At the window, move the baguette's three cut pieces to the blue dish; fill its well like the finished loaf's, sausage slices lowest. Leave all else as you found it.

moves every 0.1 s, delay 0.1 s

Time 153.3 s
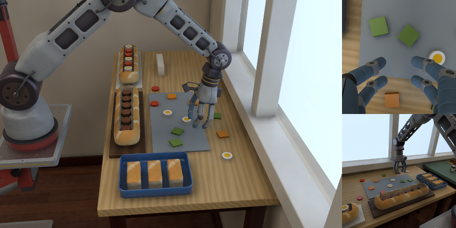C532 R527679519478597495477500597041t518472647i518528647m482529646r482471646e463562510

R536514499501498494500
R527513499501498496500
R518511499501499497500
R510509499
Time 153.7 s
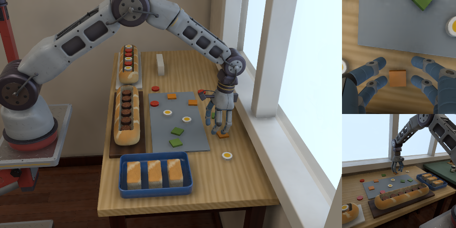C532 R542685518485599496475500597041t518472647i518528647m482529646r482471646e471573510

R504504500
R501501500500500499500
hold
R500500500
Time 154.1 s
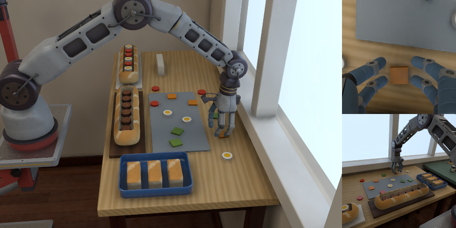C532 R543686518487599497475500597041t518472647i518528647m482529646r482471646e473575510

R500501500t500497500i500503500m500502500r500498500
R500503500
R501505500t500498500
R501506500
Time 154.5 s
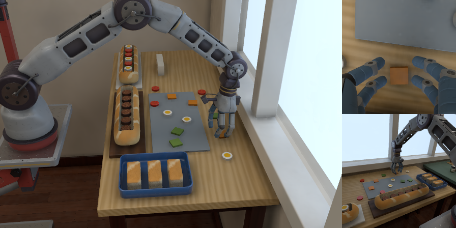C532 R543687518487599497475500597045t518469647i518530647m482530646r482470646e473575510

R500506500
R500505500
R500505500
R500505500
